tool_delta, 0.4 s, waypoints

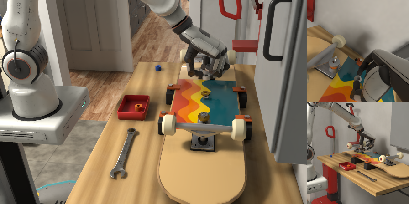R 157 480 977, -1 100 0, 99 1 -17, 8, tips 24 44 155, 26 84 157, 9 63 93, -14 60 83, -31 58 75. Base. Camera 573, -2 50 87, 100 4 0

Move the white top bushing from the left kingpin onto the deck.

R491500538500499500492t500505498i500495498m500501497r499501498l500501498 B500500500
